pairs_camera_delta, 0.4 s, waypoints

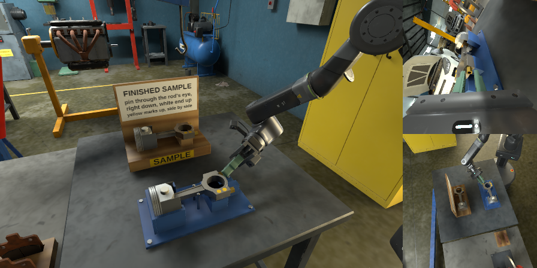R 67 110 609, -68 58 -45, -24 41 88, 19. Base. Camera 465, 1 -85 -52

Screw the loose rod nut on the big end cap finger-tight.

position x=+0 y=+0 z=+0 rotation rx=+47.3 ry=-9.9 rz=+17.4 | base forward=+0 left=+0 turn_left=+0.0
